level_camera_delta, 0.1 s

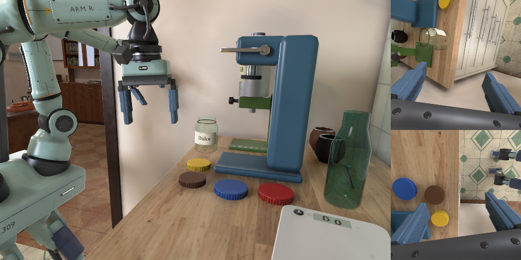R -97 108 533, 6 100 0, -99 6 10, 94. L -165 95 939, 58 73 -36, -70 67 24, 94. Camera 279, 0 24 97, 100 -2 0

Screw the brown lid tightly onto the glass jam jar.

R520522508496451498500 L532526479462472498500
